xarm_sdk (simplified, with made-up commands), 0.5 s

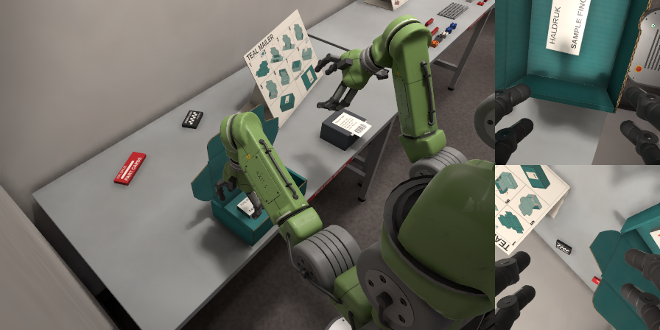R 494 -243 338, 66 1 -76, -59 63 -50, 86, tips 18 -51 147, 18 51 147, -18 51 147, -18 -51 147. L 508 74 140, 5 0 -100, -99 -16 -5, 86, tips 19 51 147, 18 -51 147, -18 -51 146, -18 51 147. Base. Camera 96 470 893, 48 -49 -73, -73 -68 -2
right.set_servo_cartesian([494.3, -243.4, 338.0, -146.3, 24.8, -120.9])
right.set_gripper_position(579)
right.move_thumb(18.3, -50.8, 146.9)
right.move_index(18.4, 51.2, 146.8)
right.move_middle(-18.4, 50.6, 146.8)
right.move_ring(-18.4, -50.7, 146.7)
left.set_servo_cartesian([508.5, 74.2, 140.4, -177.4, -0.6, -80.6])
left.set_gripper_position(580)
left.move_thumb(18.5, 51.0, 146.7)
left.move_index(18.4, -51.0, 146.7)
left.move_middle(-18.4, -51.4, 146.4)
left.move_ring(-18.4, 51.2, 146.7)
base.move(0.0, 0.0, 0.0)

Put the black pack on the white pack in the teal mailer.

right.set_servo_cartesian([494.6, -243.2, 338.1, -146.2, 24.7, -120.9])
right.set_gripper_position(577)
right.move_thumb(18.3, -51.1, 146.8)
right.move_index(18.4, 51.1, 146.8)
right.move_middle(-18.4, 50.8, 146.7)
right.move_ring(-18.4, -51.1, 146.6)
left.set_servo_cartesian([525.1, 225.1, 137.6, -179.8, -0.1, -64.1])
left.set_gripper_position(583)
left.move_thumb(18.5, 50.5, 146.6)
left.move_index(18.4, -51.3, 146.6)
left.move_middle(-18.4, -51.9, 146.6)
left.move_ring(-18.4, 50.9, 146.7)
base.move(-0.2, 0.0, 0.0)
